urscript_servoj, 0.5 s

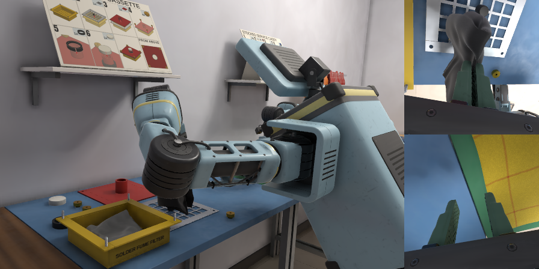R joints 132 51 -88 130 -80 94 -96, 397 -199 91, 0 -1 -100, -9 -100 1, 35. L joints 124 80 -67 119 115 -99 44, 397 349 168, 0 -29 -96, 0 -96 29, 3. Torso joints 308. Base. Camera -293 997 410, 66 -74 -15, -74 -67 4
servoj([2.2990, 0.8931, -1.5311, 2.2624, -1.4017, 1.6382, -1.6795]) # right
rq_move(173) # right
servoj([2.1696, 1.4025, -1.1734, 2.0810, 2.0095, -1.7243, 0.7746]) # left
rq_move(247) # left
set_torso([0.308])
set_base([0.000, 0.000, 0.0000])

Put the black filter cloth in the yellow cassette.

servoj([2.0742, 1.5435, -1.1963, 1.9797, 2.0449, -1.6535, 0.5232]) # left
rq_move(255) # left
set_base([0.000, 0.000, -0.0001])
